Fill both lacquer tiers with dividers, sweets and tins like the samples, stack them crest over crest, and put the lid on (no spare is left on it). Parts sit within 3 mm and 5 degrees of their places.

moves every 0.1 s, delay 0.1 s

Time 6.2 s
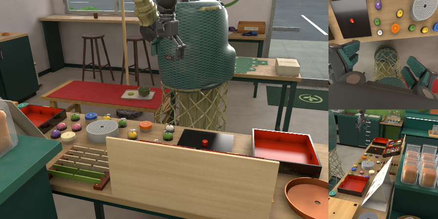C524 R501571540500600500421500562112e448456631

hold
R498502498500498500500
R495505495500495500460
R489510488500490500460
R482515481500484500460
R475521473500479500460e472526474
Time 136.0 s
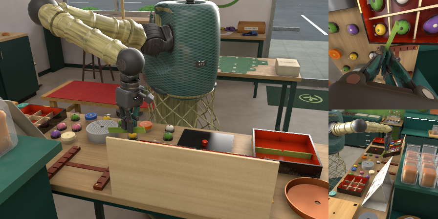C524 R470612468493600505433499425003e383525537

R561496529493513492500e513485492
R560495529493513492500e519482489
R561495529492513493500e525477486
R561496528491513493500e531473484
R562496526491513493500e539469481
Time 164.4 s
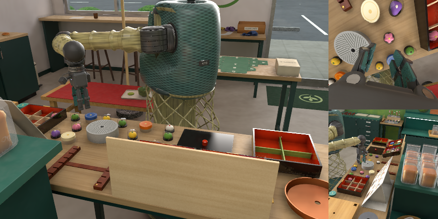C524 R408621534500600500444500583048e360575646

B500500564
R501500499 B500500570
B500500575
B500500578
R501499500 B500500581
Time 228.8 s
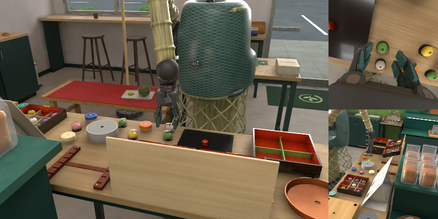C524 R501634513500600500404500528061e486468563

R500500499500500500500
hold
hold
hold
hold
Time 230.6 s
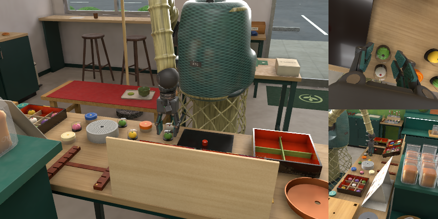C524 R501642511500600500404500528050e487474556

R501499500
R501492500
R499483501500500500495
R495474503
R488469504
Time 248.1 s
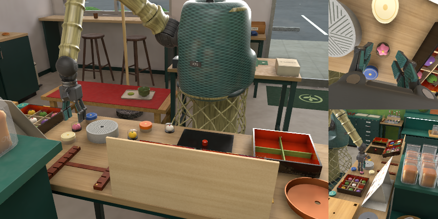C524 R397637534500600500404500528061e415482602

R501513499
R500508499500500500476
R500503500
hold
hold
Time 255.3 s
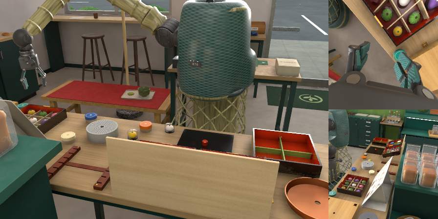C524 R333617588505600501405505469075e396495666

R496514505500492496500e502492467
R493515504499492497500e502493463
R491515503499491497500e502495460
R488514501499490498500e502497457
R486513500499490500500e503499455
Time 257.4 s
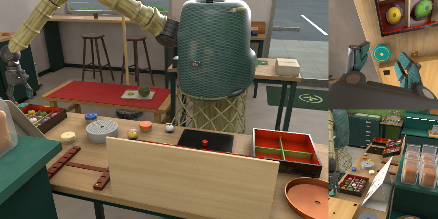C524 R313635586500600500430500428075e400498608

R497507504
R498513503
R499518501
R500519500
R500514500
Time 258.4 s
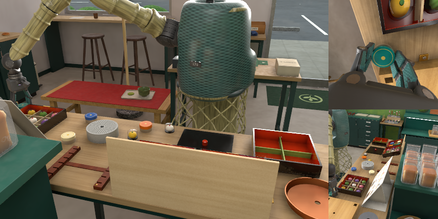C524 R311645587500600500430501428055e396505608

R501499500499500500495e498498507
Re495498516
Re494499521
Re493500522
Re493501522
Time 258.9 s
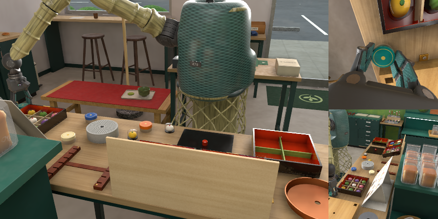C524 R311645587500600500430500428055e395504613

R501500499e493502522
Re493503522
Re493503523
Re494504523
Re494505522
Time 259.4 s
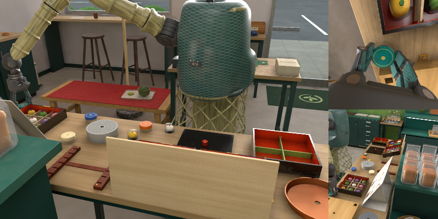C524 R311645587501600500430500428055e391505625

Re494505522
Re493506523
Re493508523
Re494509523
Re494510523
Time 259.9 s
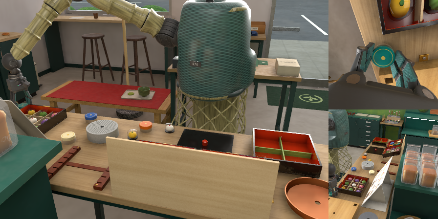C524 R311645587501600500430500428055e388508636

Re494510523
Re494511522
R501501500e494513522
Re494514523
Re494515523
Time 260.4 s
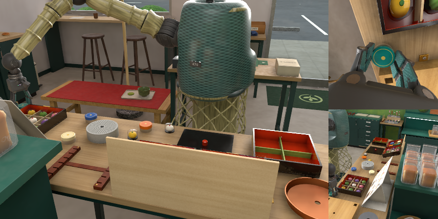C524 R311645587500600500430500428055e385514648

Re494516521
Re495517522
Re495518522
Re495519521
Re495520518
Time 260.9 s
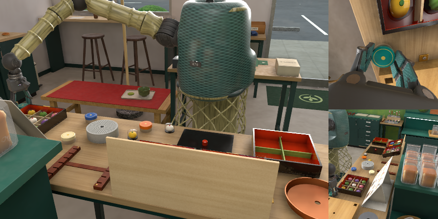C524 R311644587500600500430500428055e382522660

Re496521519
R502501499e496522518
Re496522516
Re497522516
Re497522514
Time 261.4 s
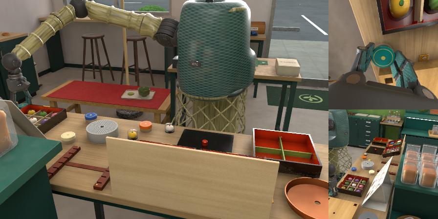C524 R311644587500600500430500428055e380535671

Re497522512
Re498522512
Re498521510
Re498520508
Re498519506
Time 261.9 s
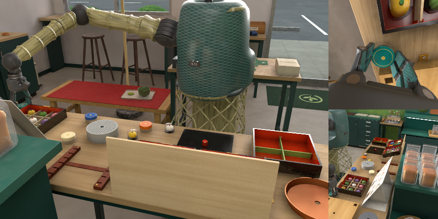C524 R311644587500600500430500428055e379543677

Re499517506
R503502498e499518505
Re499517504
R503500499e499514503
R503493499e500507503
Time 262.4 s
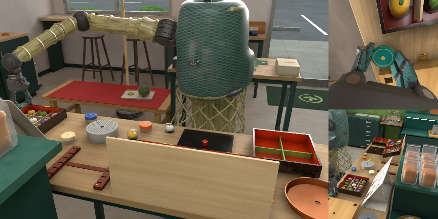C524 R311644587500600500430500428055e379552681

R503483499e500502502
R504468498500499500500e501499504
R506460497
R514461493501498500500
R524469489501498500500
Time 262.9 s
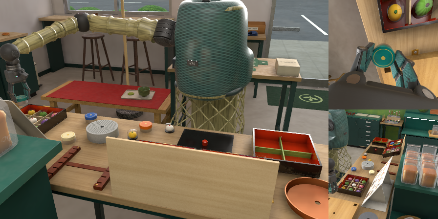C524 R312631587500600499431499428055e380552685

R537479484501497500500
R548488479501497500500
R557495475500497500500
R561499473500497499500
R562501473500497499500
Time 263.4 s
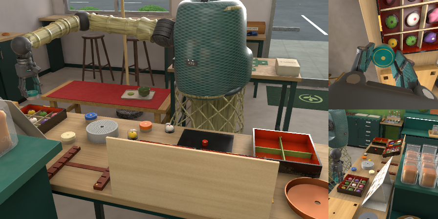C524 R334623577499600500435499424055e381550687

R562501473500497499500e498500493
R561501474500497499500e498500493
R560502474500497498500e497498488
R559502473499497498500
R558504474499497499500
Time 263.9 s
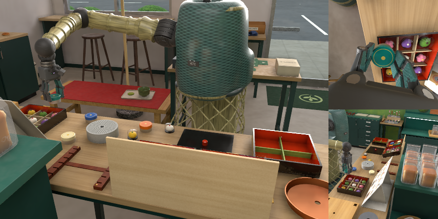C524 R368622563499600501439500421055e380547681

R557504476499497499500
R556504477500497498500
R554503477500497498500e497486468
R555503476499497498500
R559502475499497499500
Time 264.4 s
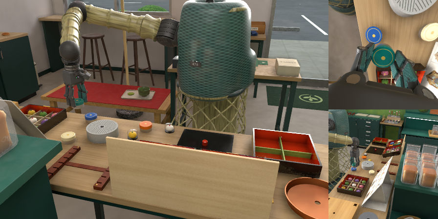C524 R399624550499600500444500417055e378538666

R562500473500497499500e502479452
R563500472500497499500e504481448
R561501473500497499500e507482446
R560501474499497499500e510483444
R560501474499497499500e512485443
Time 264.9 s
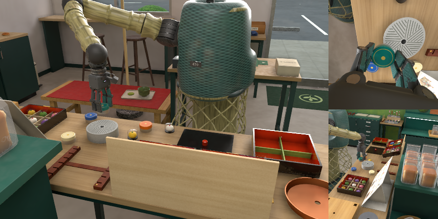C524 R431624536499600501448500414055e380527640

R561500473500496499500e515486441
R562501473500497499500e519487439
R561500473500497499500e523488439
R561501473499497499500e526491439
R561501472499497499500e529493440
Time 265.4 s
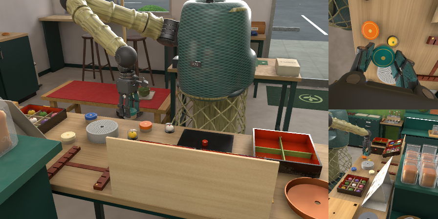C524 R463624522499600501454500411055e389519608

R561501473500497499500e532494441
R561501473500497499500e535496443
R561500473499497499500e537498446
R562501473499497499500e539500448
R561501472499497499500e543501449
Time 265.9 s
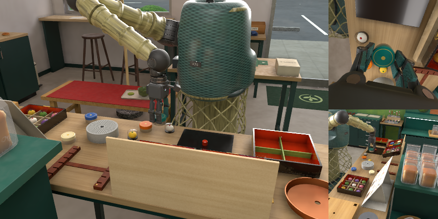C524 R498624507499600500459500409055e411515571

R561501472500497499500e544502452
R562500473500497499500e546504455
R562501473499497499500e547506458
R561501473499497499500e548507461
R561500473499497499500e549508463
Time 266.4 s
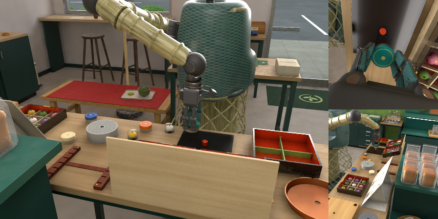C524 R527625494500600500464500407055e431516552

R562501473499497500500e551510465
R562501473499497500500e553511468
R562501473500497499500e553511472
R561500473500497499500e552515474
R561501473499497499500e550523475
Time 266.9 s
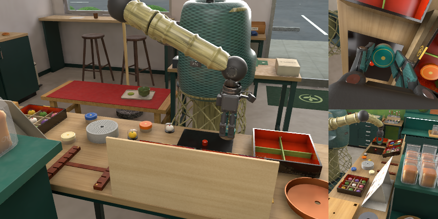C524 R559625480499600501469501405055e459521534

R561501473499497499500e551524478
R559502475499497499500e553519482
R551505479499497499500e548517486
R540508483499498499500e539515490
R526508488499498499500e526512494
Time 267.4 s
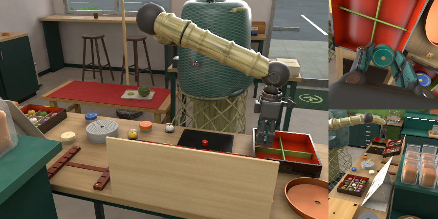C524 R589626468500600501475501403055e486532523

R514507493e515509496
R506504497e506505498
R502501498e502502499
R501500499
hold
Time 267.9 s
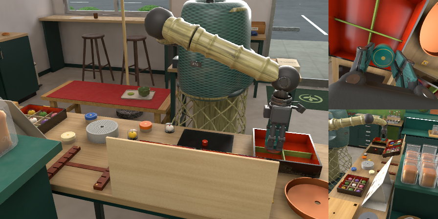C524 R594629465500600500476500403055e494536521

hold
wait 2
R496501500
R493503501
R493510501
R497518501
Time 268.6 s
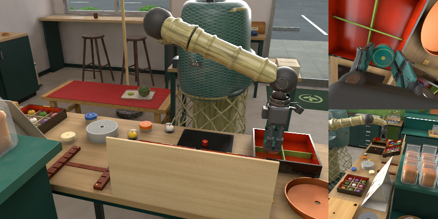C524 R592630466500600500476500403055e493536521

R500524501e501514497
R500525501e501515497
R500519501e501511498
R500511500e501506499
R500505500
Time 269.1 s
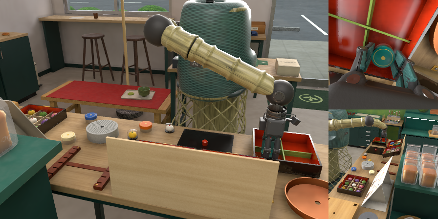C524 R592641466500600500476500403055e493542520

R500502500500500500510
R500502500500500500508
hold
hold
R500498500
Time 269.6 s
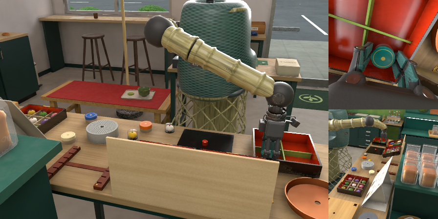C524 R592642466500600500476500403063e493543520

R500492500
R499485501
R494476504e491484504
R487471508e482481506
R477474515e473480508
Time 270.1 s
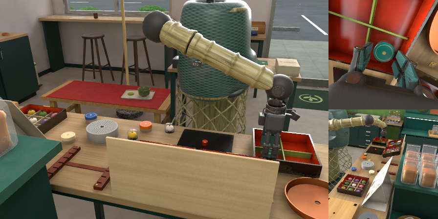C524 R590634467500600500476500403063e491538521

R468480521e464480511
R458486527e456480514
R451490531e450481517
R447492533e447482521
R446492534e448483524
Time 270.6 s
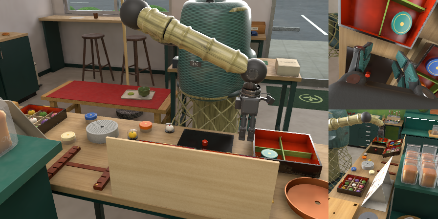C524 R570626480501600499476499403063e471527528

R447492534e449485526
R449492533e450487528
R453493530e456490527
R459495526e463492525
R471497518e473494519
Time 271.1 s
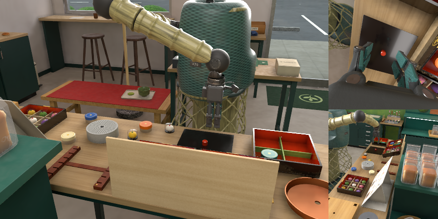C524 R541621498501600499476499403063e440518545

R483498511e485497511
R493499505e495499504
R498500501
hold
hold
hold
